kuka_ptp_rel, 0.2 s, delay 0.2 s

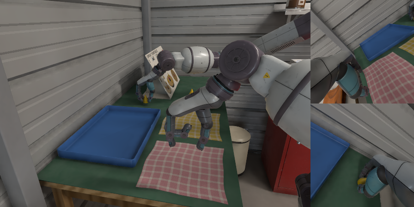R joints 69 26 -50 68 28 -65 41, 924 -211 856, 0 0 -100, 99 -14 0, 19, tips 22 39 153, 30 80 154, 6 77 154. L joints 34 55 -16 120 41 -79 33, 638 360 973, 0 0 -100, -100 0 0, 35, tips 22 -20 153, 21 -96 155, 9 -55 93. Torso joints 517. Base. Camera 594 848 1290, 23 -89 -38, -97 -24 -3

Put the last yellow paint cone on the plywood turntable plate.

R: PTP_REL {A1 -1.61, A2 5.02, A3 -0.18, A4 8.49, A5 4.57, A6 -1.05, A7 -3.28}
R: GRIP(4.7)
R: SET_thumb({thumb_x 0.0, thumb_y 1.7, thumb_z -1.8})
R: SET_index({index_x 0.8, index_y -0.9, index_z -0.8})
L: PTP_REL {A1 0.17, A2 -0.01, A3 0.01, A4 -0.01, A5 0.05, A6 -0.07, A7 -0.03}
L: GRIP(35.0)
